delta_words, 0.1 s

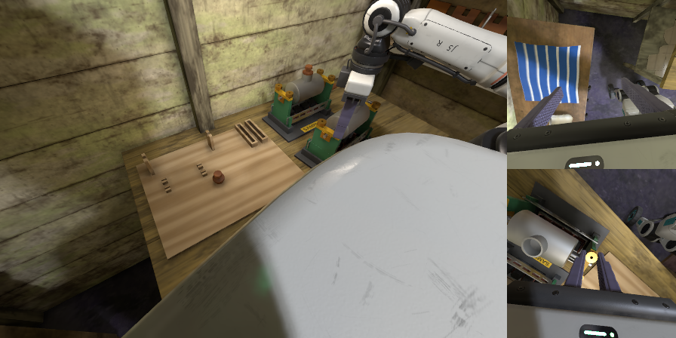R 234 368 446, 0 100 0, -42 0 -91, 24. L -561 236 -88, 0 100 0, 69 0 72, 128. Base. Head -46 50. Camera 531, 0 77 64, 100 0 0

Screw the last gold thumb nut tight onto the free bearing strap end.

R up 1 open 15 L right 0 B500500500
